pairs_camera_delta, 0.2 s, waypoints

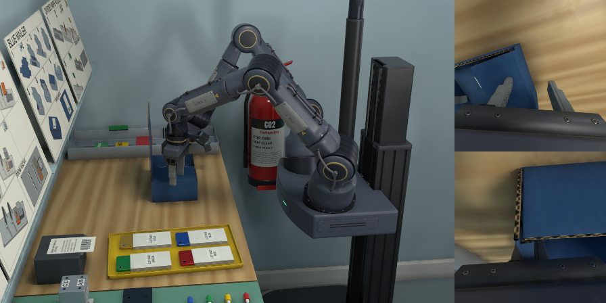R -218 60 2108, -54 81 25, 14 37 -92, 10. L -159 78 1872, -4 90 44, -27 41 -87, 61. Base. Camera 1641, 0 -93 -37

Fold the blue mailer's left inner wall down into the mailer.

R: position x=-3 y=+5 z=+3 rotation rx=+0.5 ry=-0.5 rz=+0.6 grip=-2 | L: position x=+1 y=-4 z=+21 rotation rx=-2.0 ry=-8.3 rz=-4.8 grip=+1 | base forward=+0 left=+0 turn_left=+0.0
